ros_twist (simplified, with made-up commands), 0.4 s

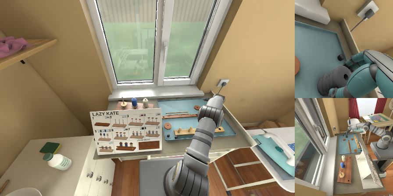R 538 -433 62, 0 0 -100, 61 -79 0, 39, tips 13 13 104, 17 65 105, 3 64 105. Base. Camera 22 153 717, 72 -5 -69, -6 -100 0

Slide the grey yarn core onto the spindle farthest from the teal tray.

twist: {linear: {x: 0.000, y: 0.003, z: -0.001}, angular: {x: 0.00, y: 0.00, z: 0.00}}
gripper: {position: 0.024}
thumb: {thumb_x: 0.000, thumb_y: 0.000, thumb_z: 0.000}
index: {index_x: 0.000, index_y: 0.000, index_z: 0.000}
middle: {middle_x: 0.000, middle_y: 0.000, middle_z: 0.000}
cmd_vel: {linear: {x: 0.000, y: 0.000}, angular: {z: 0.000}}
